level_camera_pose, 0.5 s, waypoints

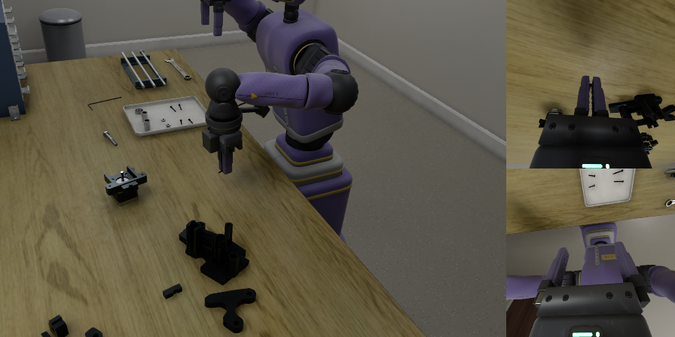R -72 366 1099, 0 100 0, -43 0 90, 68. L -20 553 805, 6 100 3, 56 -1 -83, 4. Camera 621, 4 57 82, 100 -6 0
R482591525500600500457500590068 L495638451506600503556499417004

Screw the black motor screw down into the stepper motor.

R482592525500600500457500590068 L487635451520598499497500400000
